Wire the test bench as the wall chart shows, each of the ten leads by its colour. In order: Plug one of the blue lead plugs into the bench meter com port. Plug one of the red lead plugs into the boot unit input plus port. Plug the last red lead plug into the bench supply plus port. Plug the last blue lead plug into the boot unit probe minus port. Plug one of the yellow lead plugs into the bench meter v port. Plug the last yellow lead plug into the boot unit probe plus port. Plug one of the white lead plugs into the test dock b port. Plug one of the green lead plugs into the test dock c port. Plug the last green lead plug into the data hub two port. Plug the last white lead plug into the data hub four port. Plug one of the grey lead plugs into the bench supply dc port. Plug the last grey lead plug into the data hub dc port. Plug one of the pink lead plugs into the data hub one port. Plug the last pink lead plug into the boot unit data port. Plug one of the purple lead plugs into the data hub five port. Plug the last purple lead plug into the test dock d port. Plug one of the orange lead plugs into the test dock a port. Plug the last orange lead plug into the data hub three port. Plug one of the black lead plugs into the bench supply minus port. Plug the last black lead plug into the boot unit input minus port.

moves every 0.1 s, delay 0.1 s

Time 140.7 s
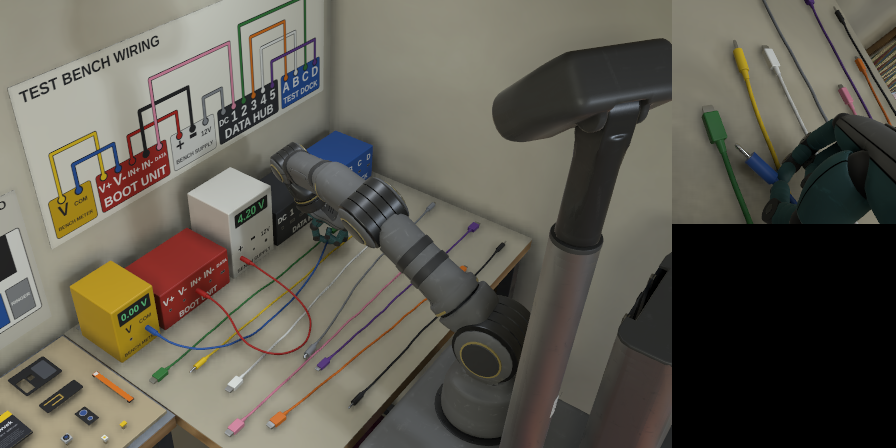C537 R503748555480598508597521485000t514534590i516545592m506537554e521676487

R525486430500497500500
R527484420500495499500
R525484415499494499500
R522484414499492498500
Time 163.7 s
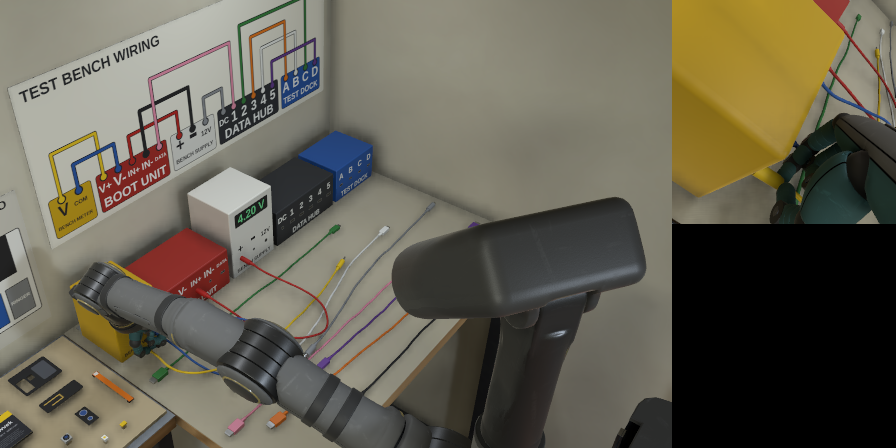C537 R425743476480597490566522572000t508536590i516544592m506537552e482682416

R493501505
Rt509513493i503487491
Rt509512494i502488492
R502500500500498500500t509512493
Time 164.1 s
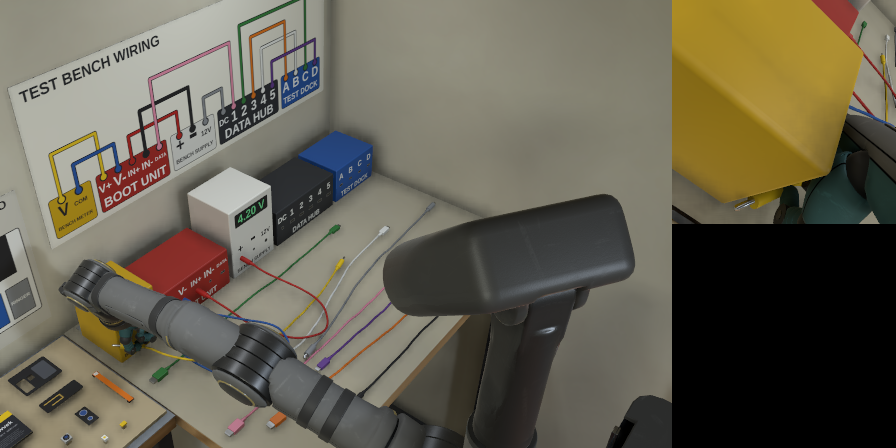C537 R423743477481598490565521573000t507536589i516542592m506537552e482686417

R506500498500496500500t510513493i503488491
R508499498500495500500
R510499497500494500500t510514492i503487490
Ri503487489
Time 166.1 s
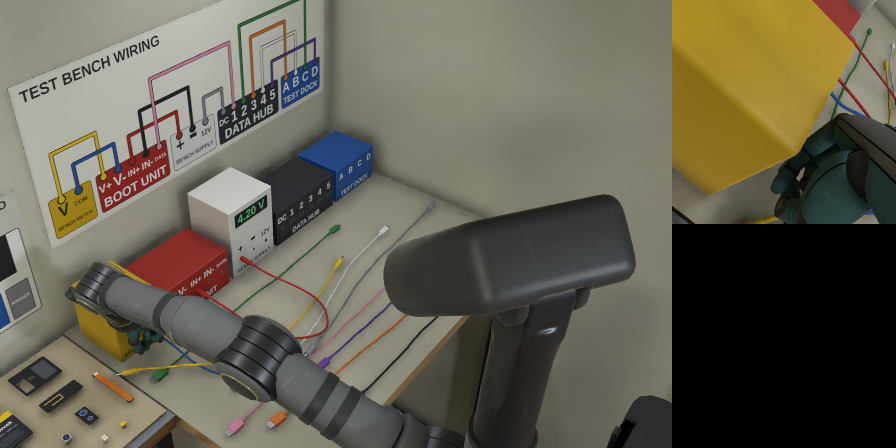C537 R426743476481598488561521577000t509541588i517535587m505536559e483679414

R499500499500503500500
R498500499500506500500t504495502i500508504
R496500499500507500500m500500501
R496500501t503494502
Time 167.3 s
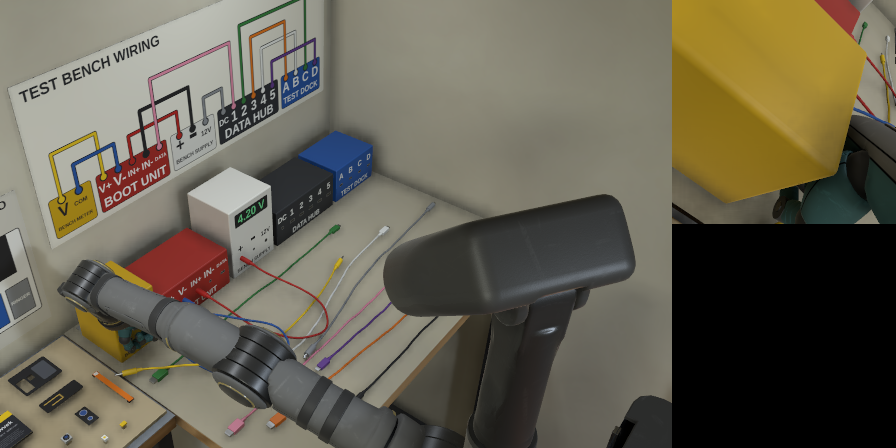C537 R422744477481598490565521573000t510538589i518542590m505536562e481687418

R510499497500495500500t501500499i501499500m500500498
R511499496500494500500t502509494i500490494
R509499497500495500500t504515490i502486490m500500497
Rt504515489i504487489m500500497
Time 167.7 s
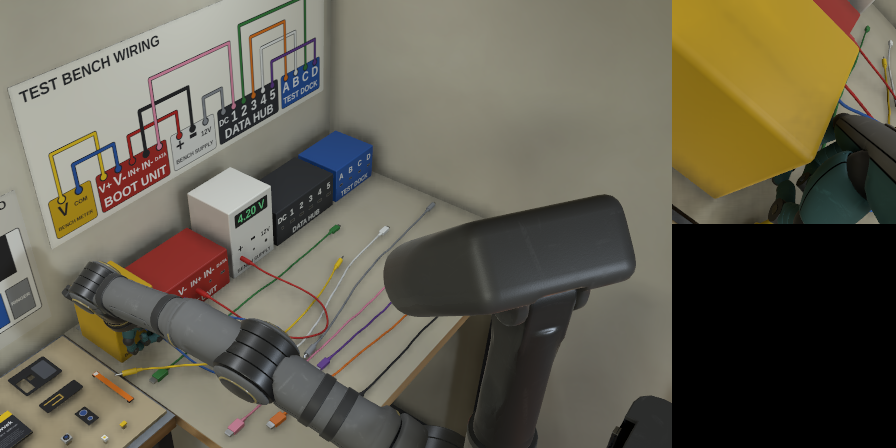C537 R425744477481598489562521576000t510536588i516542590m505536560e483682415

Rt504511493i505490493
Rt504506497i503494496m500500497
Rt503502499i503499499
Rt503500500i503501500m500500497
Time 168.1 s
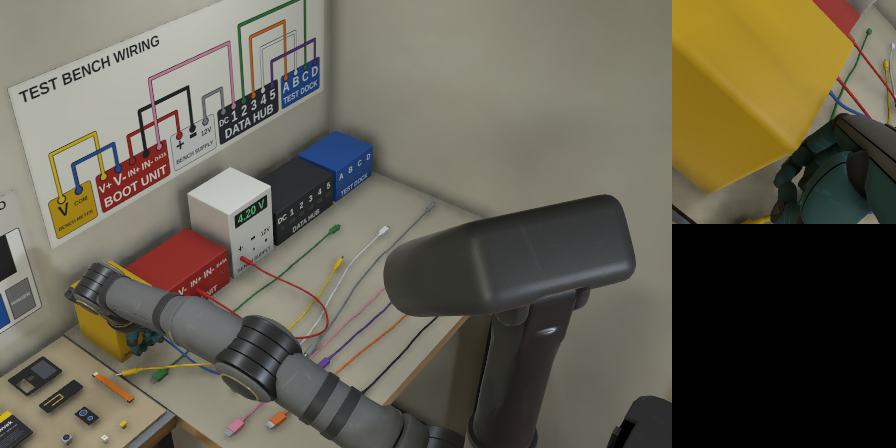C537 R426743476481598488560521577000t510537589i516542590m505536557e483679414

hold
R502496499500495499500t501498501i501502501m500500499
R504491497501487498500t500492501i499506501m500500503
R506484494503476498500t500488501i498511501m500499506
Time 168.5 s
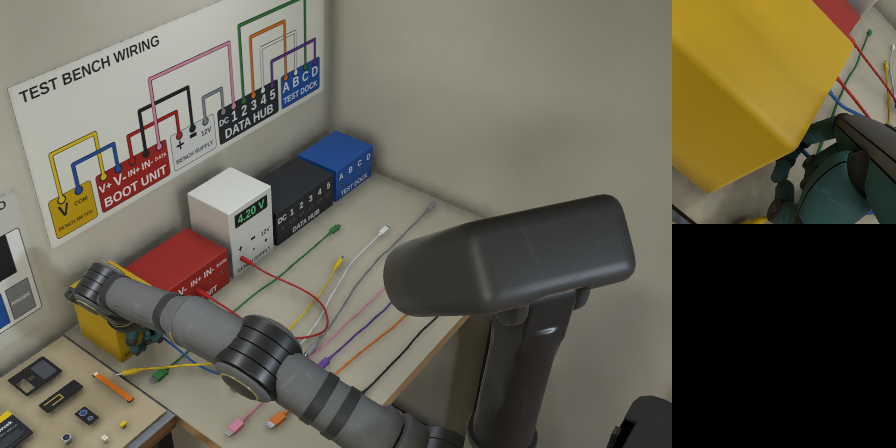C537 R426743476483598488558520579000t512534589i519545591m505536556e484678414

R508480491504467497500t501489501i498511501m500499506
R508481490506460497500i498506501m500501505
R507485490506457497500t502498500i499502500
R505492492507456498500t501500500m500501501
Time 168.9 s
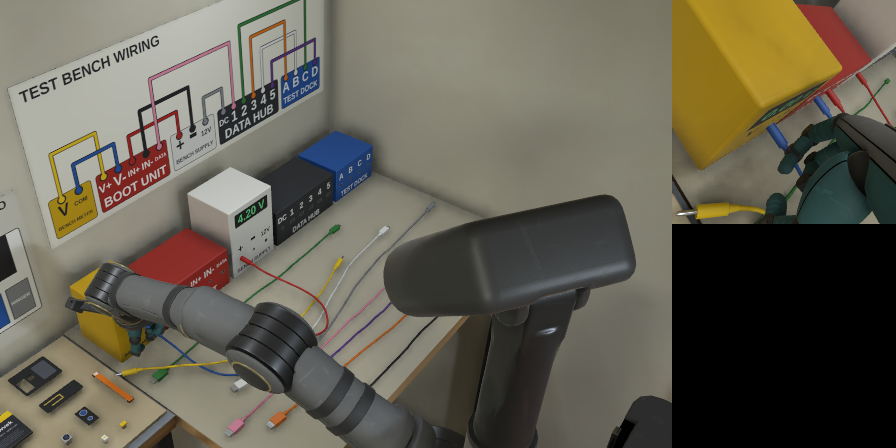C537 R428738474489599488530515594009t513524590i517555592m505536562e488669409

R503499494507456498500i499499499
R501504496506460499500
R499507498506465500500
R499507499504475501500t501501500i499500500
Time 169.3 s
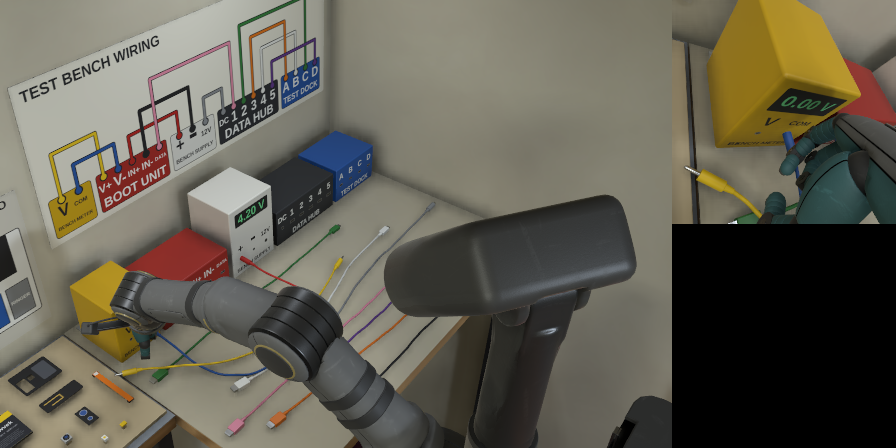C537 R429737472496600491486508599009t513524590i516554591m505537562e495660407

Ri499499500
hold
hold
R500500500
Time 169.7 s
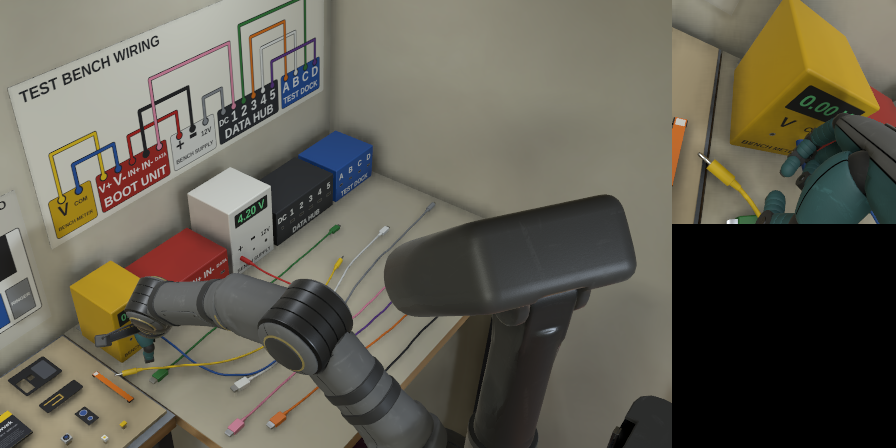C537 R429739472496600494469505595007t514525590i515553591m505537562e498658408

hold
Ri500499500
R496505499500499500500
R491513498500498500500t501505498i501494498m500500499
R485520497500496500500t500502500i500498500m499500500
R482524496500496500500t501504499i501496499m500500499
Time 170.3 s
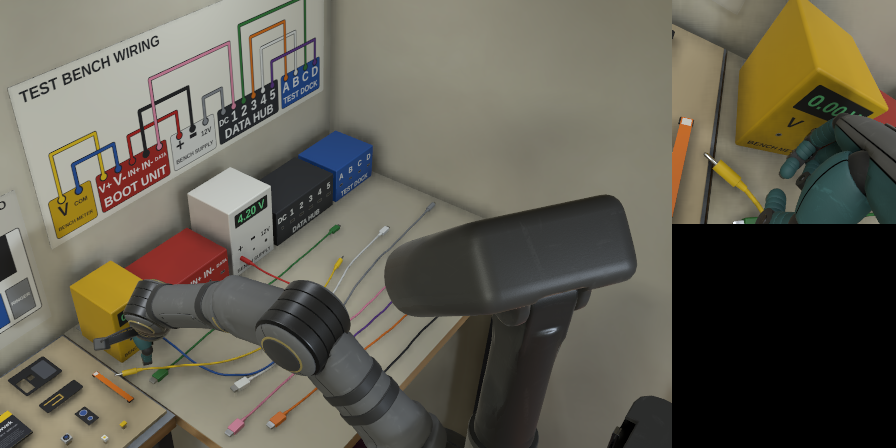C537 R428741471496600494469505595004t515527589i515550591m505537562e497659408

R485524497t500497501i500501501m500500501
R491523498500498500500t500499500i500499500
R496518499t499500501i499502501
R499511500t500501501
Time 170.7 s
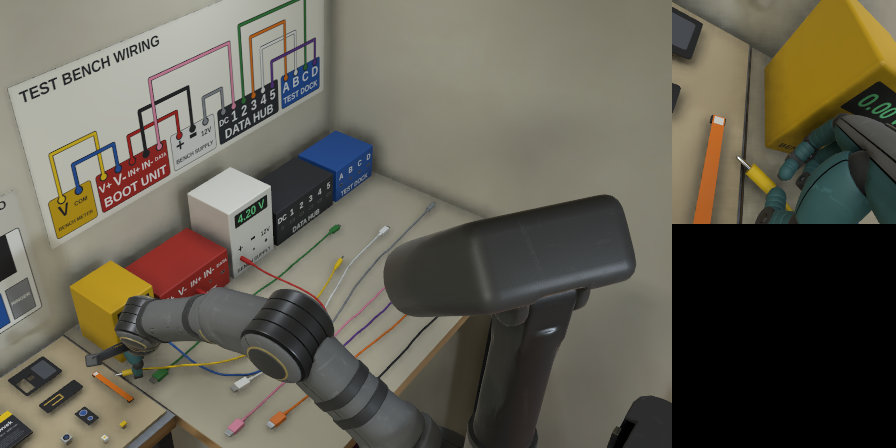C537 R423749470497600493465505594003t515527590i515549591m505536563e492664409

R502506496
R504502489
R507502489
R510501493
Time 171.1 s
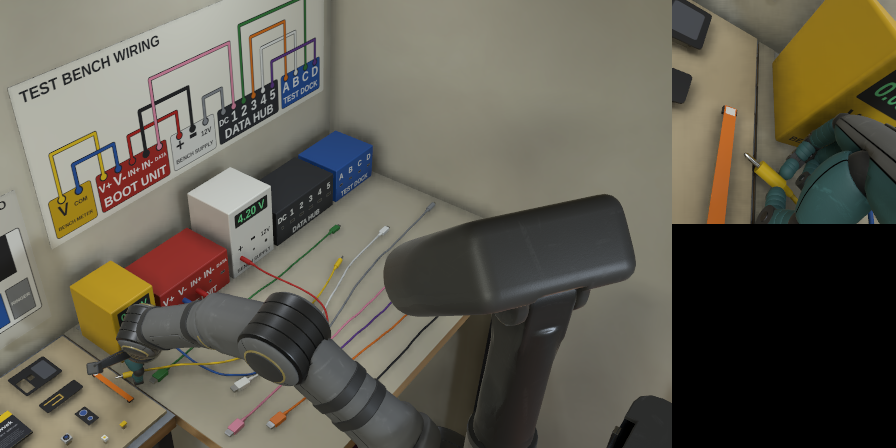C537 R424750468497600493465505594003t515528591i515551592m505537563e492664408

R509502499
R506501503
hold
hold
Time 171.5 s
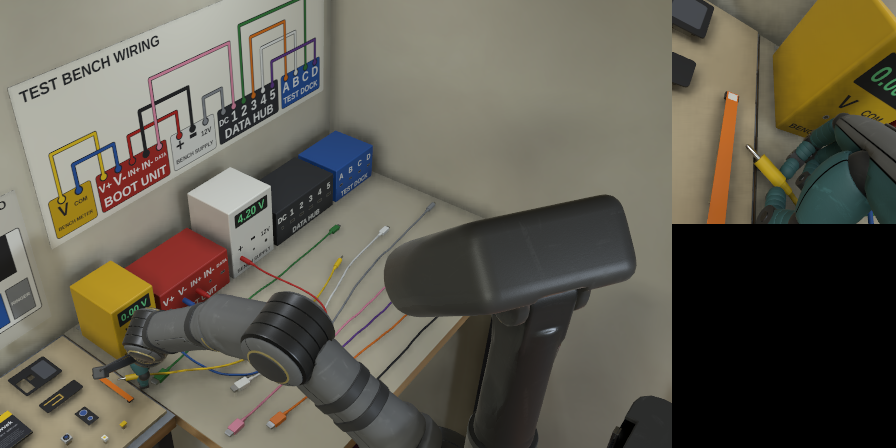C537 R426751467497600493465505594003t515528591i515551592m505537563e493662407

hold
hold
hold
Rt500502500i500498500
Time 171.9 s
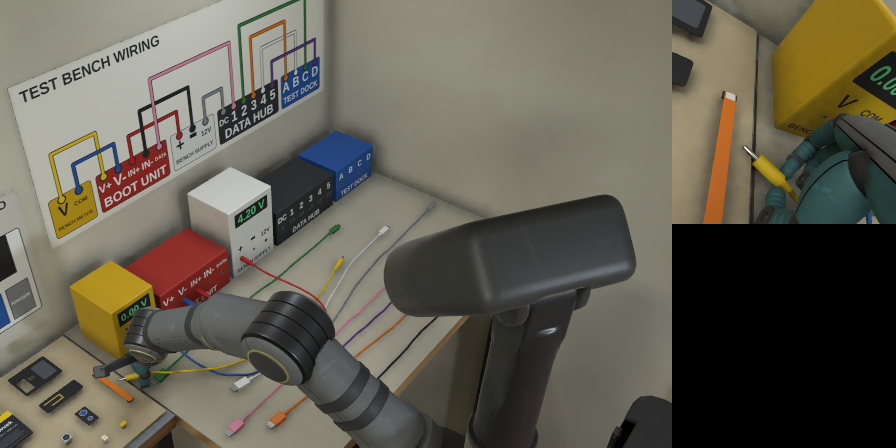C537 R426751468497600493465505594003t515528591i515551592m505537563e493662407

Rt500505500i501495500
R500500501
Rt500499500i500499500
Rt501507496i501492495m500500499
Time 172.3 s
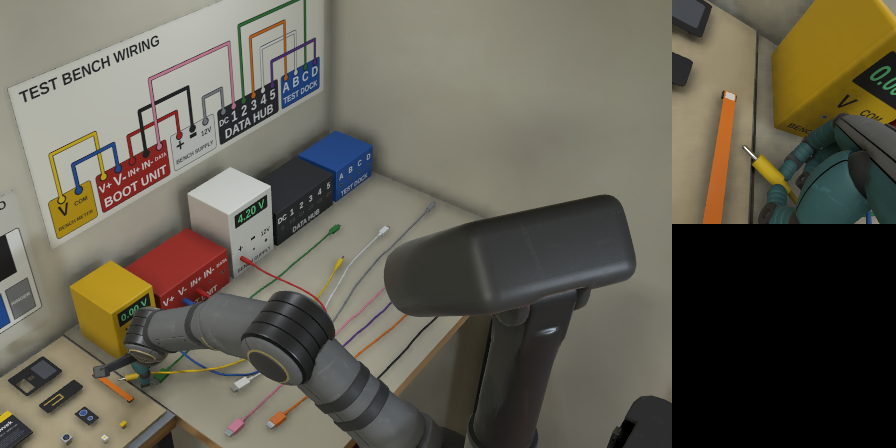C537 R426751468497600493465505594000t514530591i515549593m505537563e493662407

Rt502516489i503484488m500500497
Rt504523483i505480483
Rt504520486i505481486m500500497
R499500499t503519487i504481486m500500497
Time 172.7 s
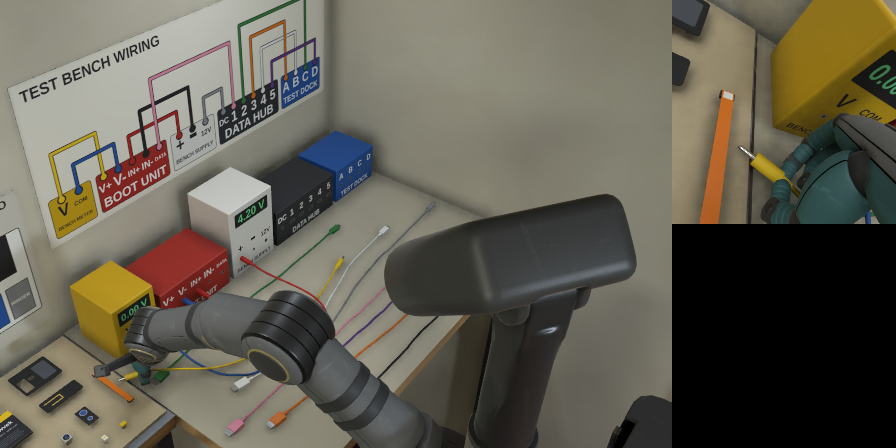C537 R426751468497600493465505594000t515537587i516543589m505537560e493662407

Rt503516490i504484489
Ri504485489m500500497
R501493501t502513493i503487492
R501485500500501500500t501509495i502490494m500500497
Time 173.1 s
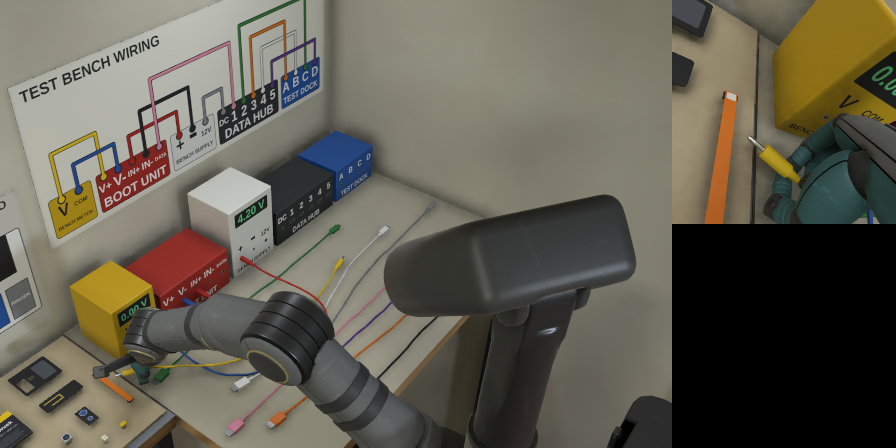C537 R426751468497600493465505594000t515537589i516543590m505537556e493662407

R506476499499507500500i502491494
R512471496499515500500i502490494m500500498
R519470494498526500500m500501498
R525473492498536500500t502512493i502488492
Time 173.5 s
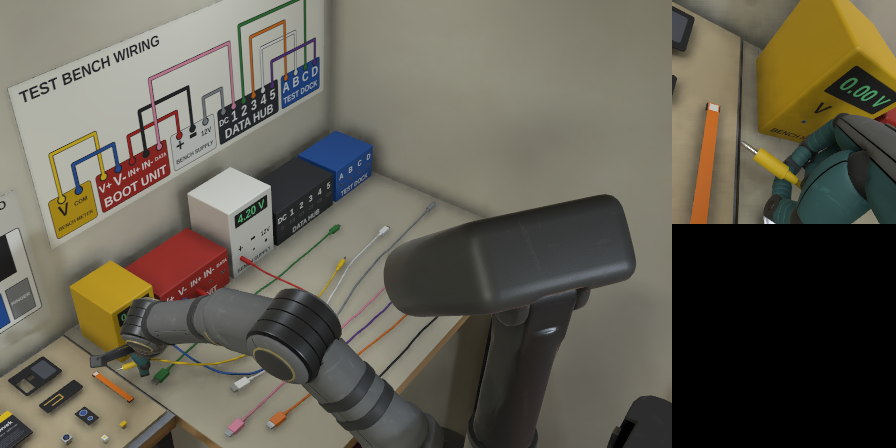C537 R429743467496600493476506597000t514536589i516543591m505537553e496659404

R526478493498542500500t503514491i503486490
R520485495499535500500t503516489i503484488
R512492498499522500500t504518487i504482486
Rt505520484i505481483
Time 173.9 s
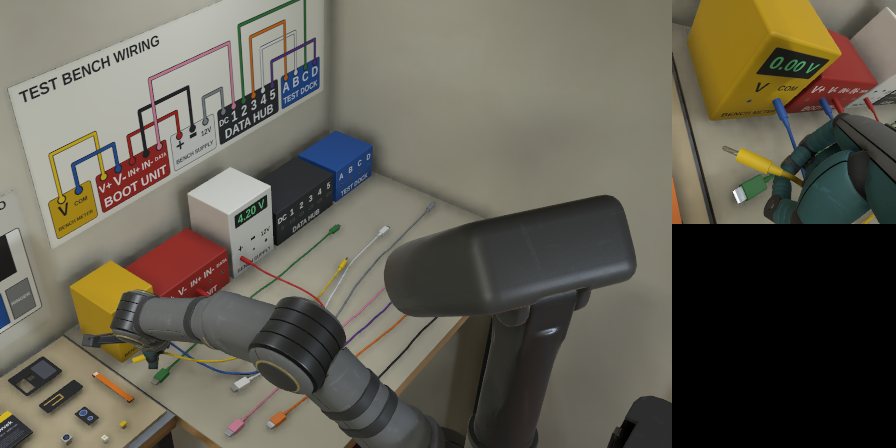C537 R435738465493599493513508599000t514536589i516542591m505538553e496658400

Rt505521483i505480482
Rt504518487i504483486
Rt503514491i503486490m500501499
Rt502510494i502490493
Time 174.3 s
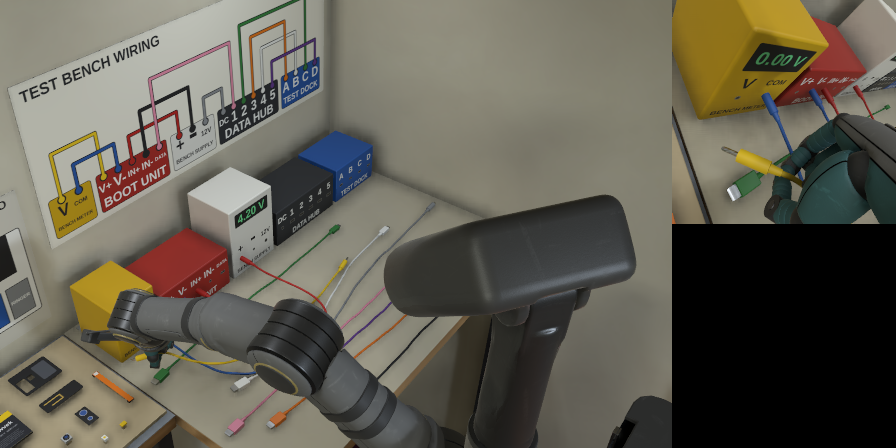C537 R435738465493599493516508598000t514536590i516542591m505538553e496658400

hold
hold
Rm500499501
Rt503513492i503488491
Rt503515490i503486489
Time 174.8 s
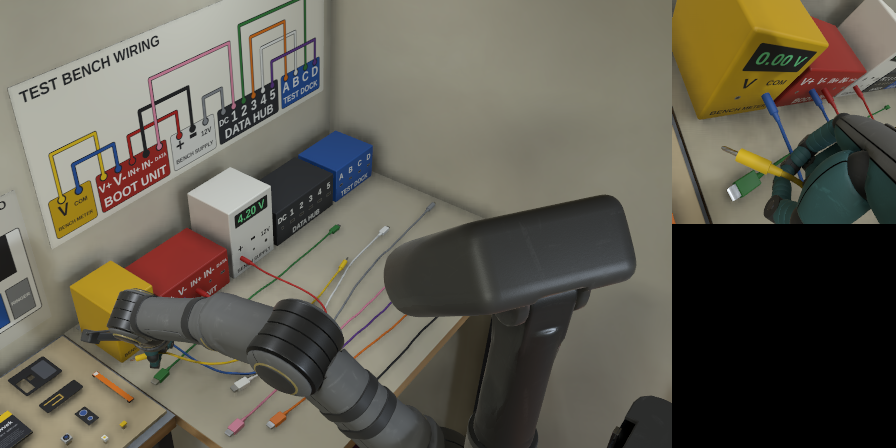C537 R435738465493599493516508598000t514536590i516542591m505538552e496658400

Rt504517488i504484487
Rt503515490i503486489
Rt503514491i503487490
Rt502510494i502490493m500501499
hold
R505502498501496500500
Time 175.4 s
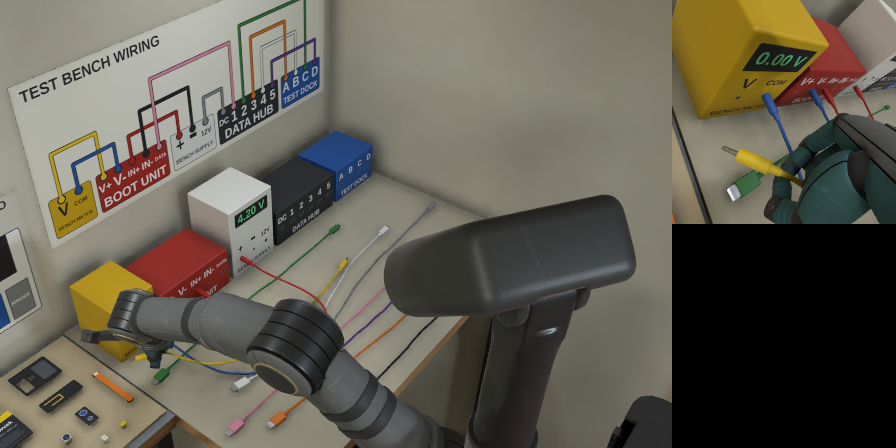C537 R435738465493599493516508598000t514536590i516542591m505538552e496658400

R513507494502489500500t503513492i503488491m500500501
R522511489503482499500t503515490i503486489
R528514486504477499500t502511493i502489492
R530515485505475499500t503512493
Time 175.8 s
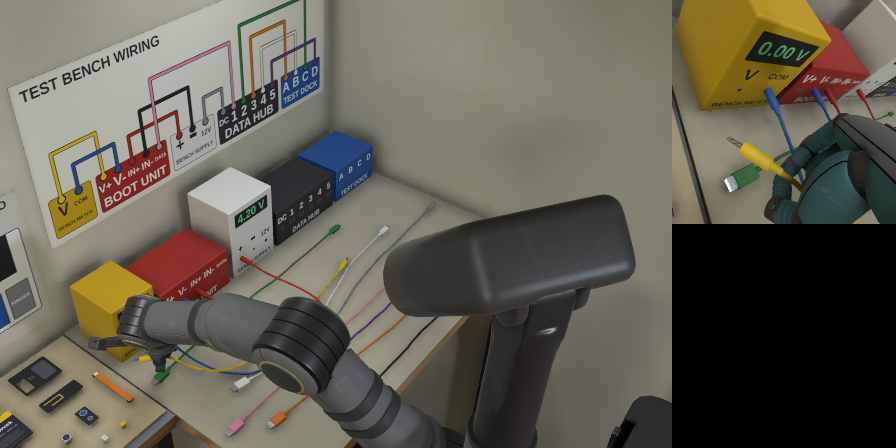C537 R438739464493600494508506599000t514536590i516542591m505538552e498656398

R531516485505474500500t503514491i503487490
R526517486504478500500t503516489i503485488
R519519489502485500500t504518487i504483486
R510520494t505520485i505482484
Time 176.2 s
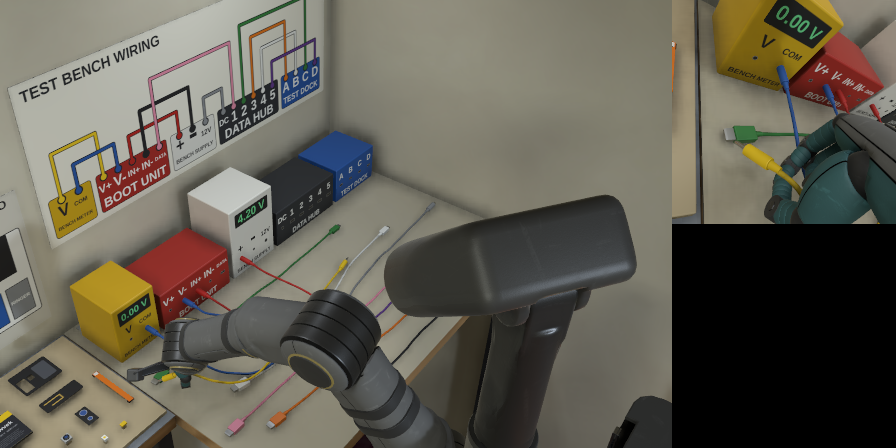C537 R447744460495600498482501598000t514536590i516542591m505538553e506651395

R505521497500496500500t505519486
R502518500t504516489i504485488m500500499
Rt504518487i504483486
Rt505520485i505482484
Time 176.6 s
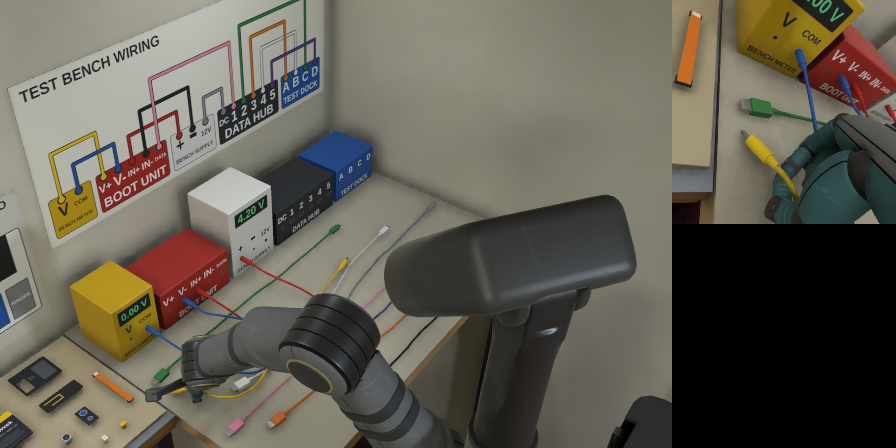C537 R450750458495600499474500597000t514537590i516542591m505538553e505651394

Rt505521483i505480482
Rm500500501
hold
hold
Rt505519489i504482488m500499501
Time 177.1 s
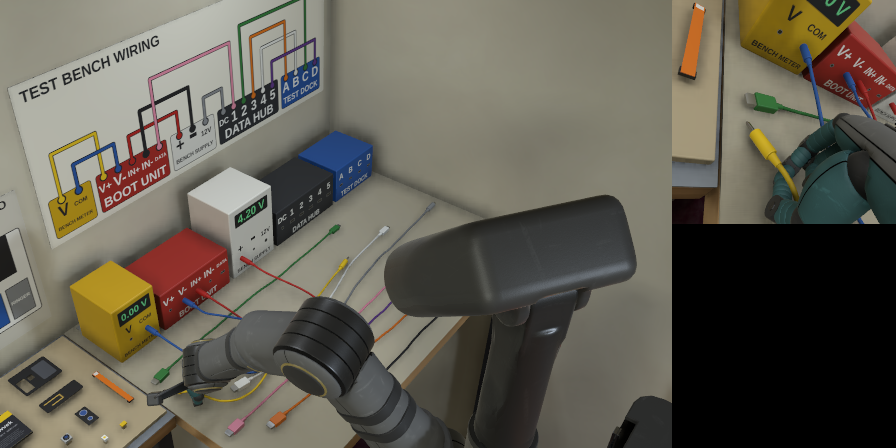C537 R450751458495600499474500597000t514537590i516542591m505538553e504652394

Rt502500509i499501509m500500503
Rt499468516i496534515m500497506
Rt499456511i496545509m500499505
Rt497457505i498549503
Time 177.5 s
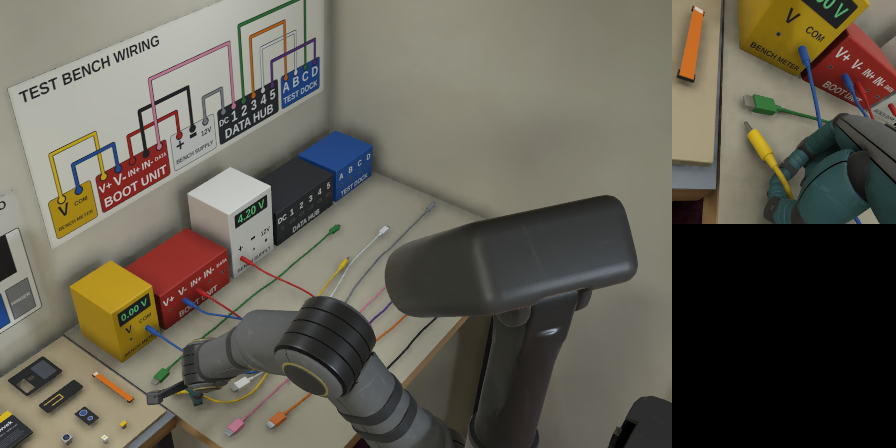C537 R450749458494600499474499597001t513529602i515548603m506536557e505651394

Rt499458495i500544493m500501505
Rt501459491i501517495
Rt501459487i500499500
Rt504474487i500495502
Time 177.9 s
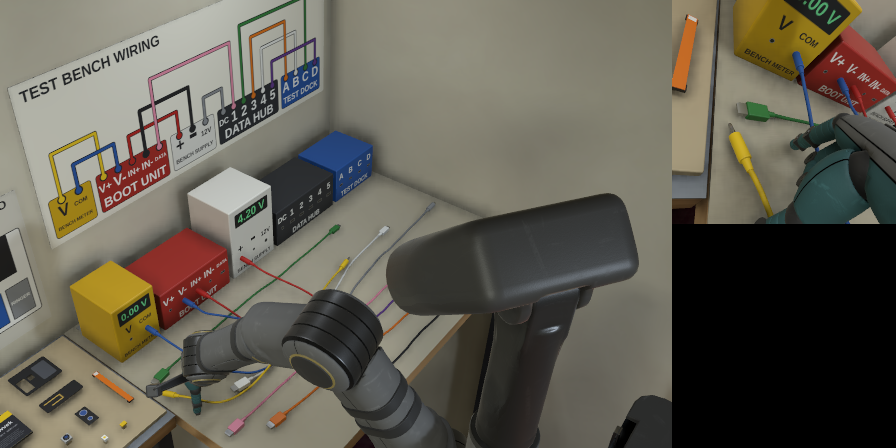C537 R450750458495600497474501597067t512486602i513596601m506537562e505652395

R500504500t502490493i500492503
Rt499509505i500491504
Rt498517509i500490504
Rt498516509i500489505
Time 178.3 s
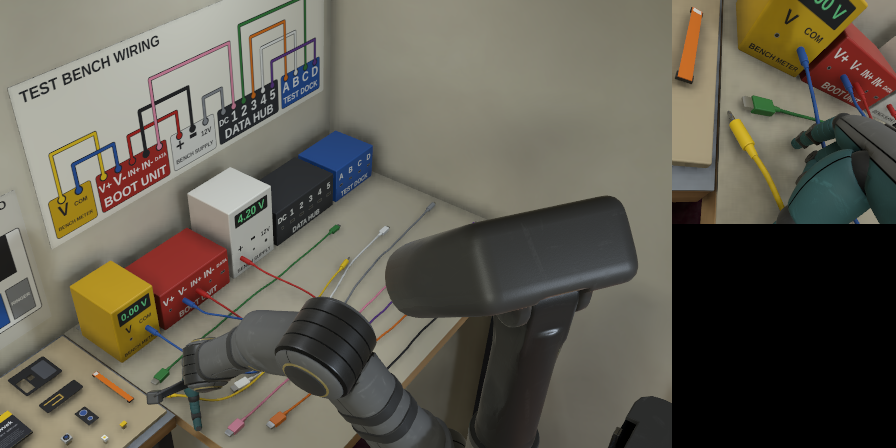C537 R450751458495600500474499597078t514476597i513595601m506537563e504652393

Rt499512505i500488504
R501504499t500511505i501488505
R501505498t500512505i501489504
R501505497t500511504
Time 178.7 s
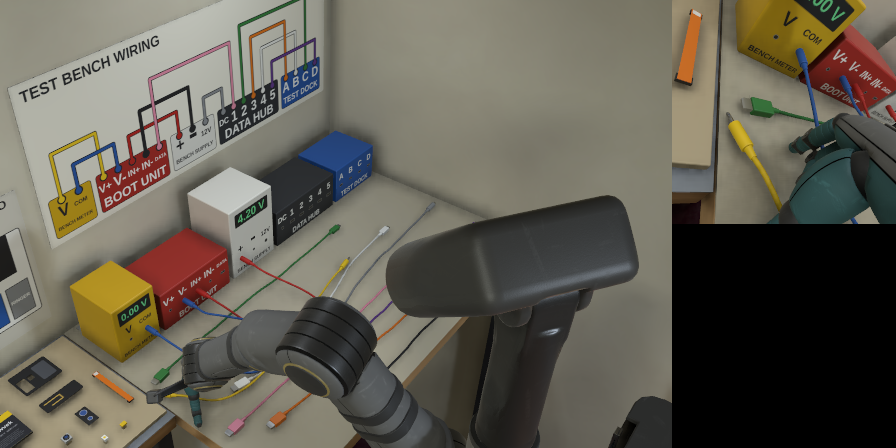C537 R450750458494600500474499597067t513484601i513590603m506537563e504652394

R501505497t500512503
R501506497t500511503i501490503
R501506497t500511503i500491503
R501506497t500511503
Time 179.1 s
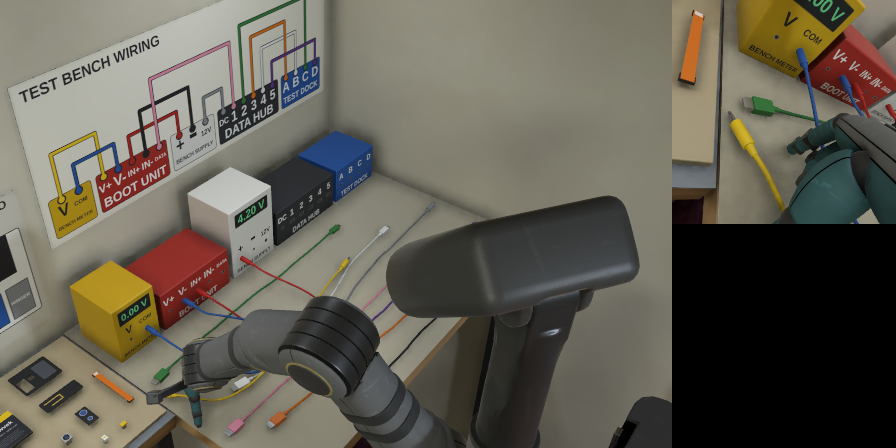C537 R450750457494600499474500597062t513488602i513588604m506537563e505651393

R501506497
R502506496
Ri500494502
R502506496
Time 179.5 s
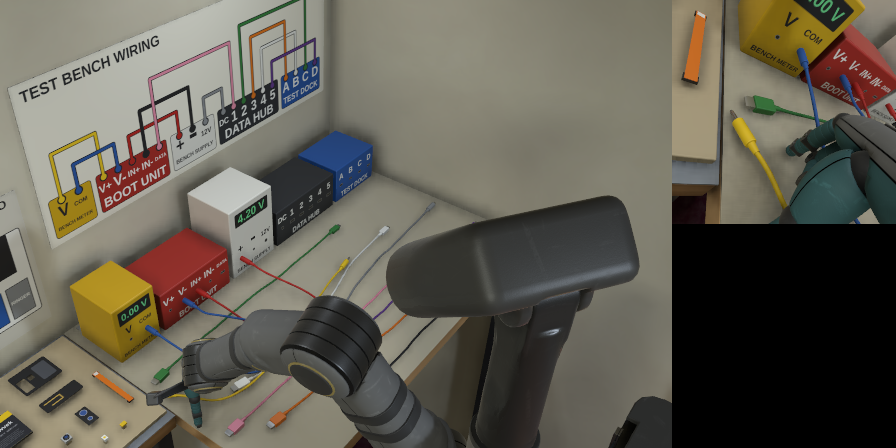C537 R450749456495600499474500597058t513491604i513586605m506537563e506651393

R501506496i500496501
R501506496t500505501
R501505496501500500500t500503501i500498501
R501505496t500501500
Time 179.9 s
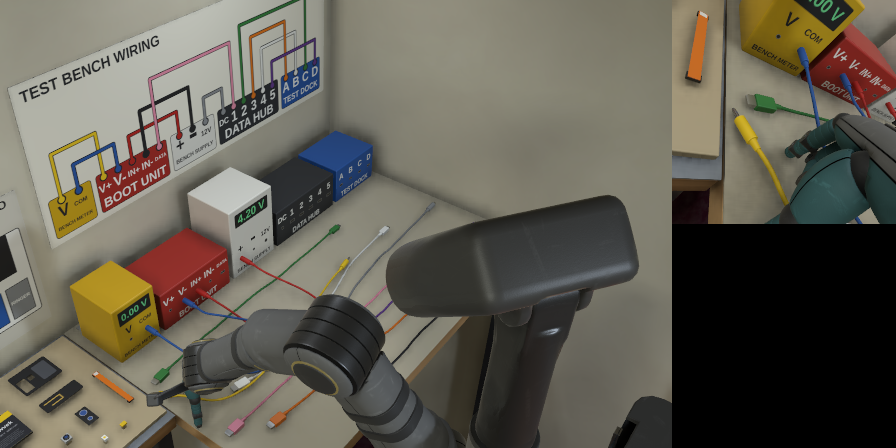C537 R450749455495600498474500597053t513495605i513584605m506537563e506651393

R501504496502500500500t500499500i500501500
R501503496t500497499
R501503496t501495499i501501500
R501502496502500500500t501494498i501501499
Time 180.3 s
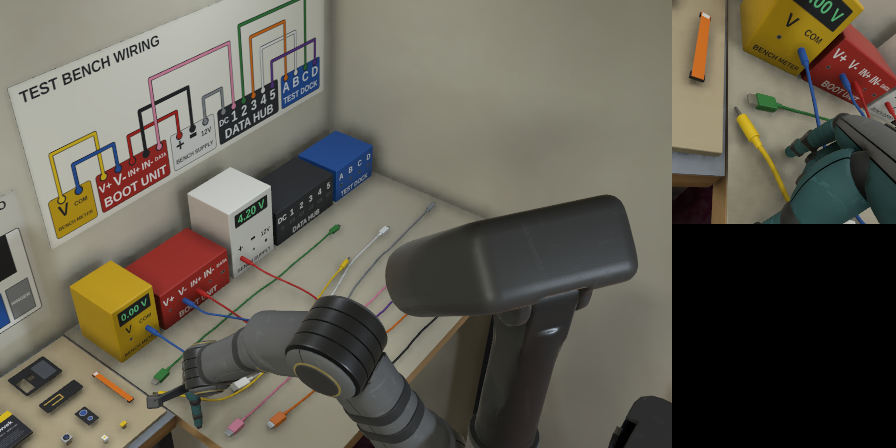C537 R451749454495600499474500597052t512496605i513586605m505537563e507650392

R501501497t501494498i500502499
R501500497502500500500t501495498i500502499
R501499497t501495499i500504499
R501499497502500500500t500497499
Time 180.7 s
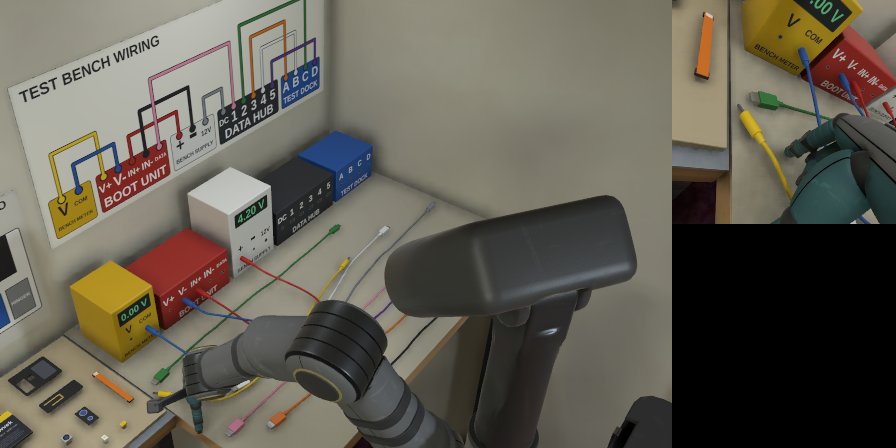C537 R451749453494600500474498597058t513490603i513585605m505537563e507650390

R501498498i500504499
R501498498t499501500
Rt499501501
hold
